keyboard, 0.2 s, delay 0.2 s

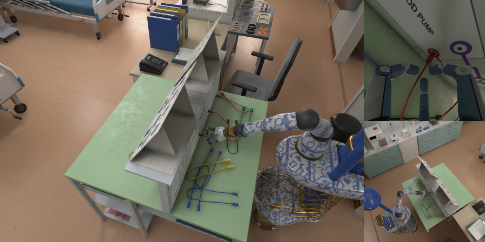R 160 1114 850, -61 70 37, 18 -34 92, 23, tips 0 -19 132, 16 9 133, -18 10 133. Base. Camera 1185, 0 75 66, 100 0 0

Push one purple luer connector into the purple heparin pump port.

> d4 f1 s17 k2 e12 l1 x1
